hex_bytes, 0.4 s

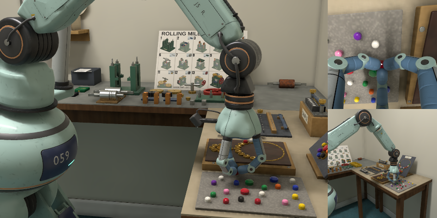R 154 351 790, 0 100 0, 69 0 72, 6, tips 0 -12 132, 9 5 132, -9 5 132. Camera 367, 0 25 97, 100 1 0

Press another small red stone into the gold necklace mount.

980A9A6DF800800800FFF8008277EC7E07EC7EC8207ED7EC
